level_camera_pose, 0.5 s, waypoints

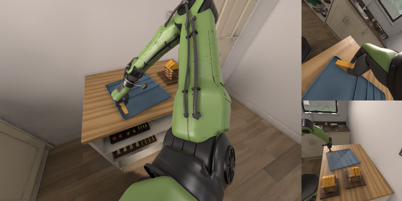R -162 435 382, -8 99 12, -82 0 -57, 7, tips 15 31 124, 15 62 126, 7 45 64, -10 42 58. Base. Head -52 46. Camera 495, 0 72 69, 100 0 0
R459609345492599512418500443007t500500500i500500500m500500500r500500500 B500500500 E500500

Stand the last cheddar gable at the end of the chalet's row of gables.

R459577346492599512418500443000t501508498i501492498r500499501
